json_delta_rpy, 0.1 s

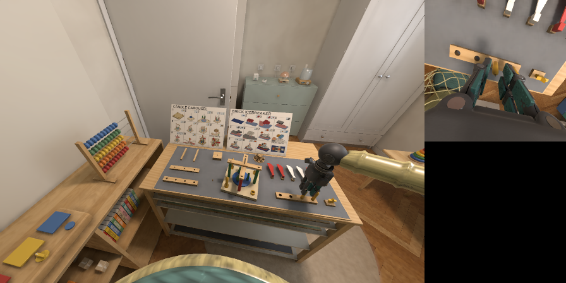R 645 -304 101, 0 0 -100, 12 -99 0, 26. Base. Camera 134 23 701, 76 22 -61, 28 -96 0

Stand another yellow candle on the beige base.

{"arm": {"position": {"x": 0.3, "y": -0.3, "z": -6.1}}}
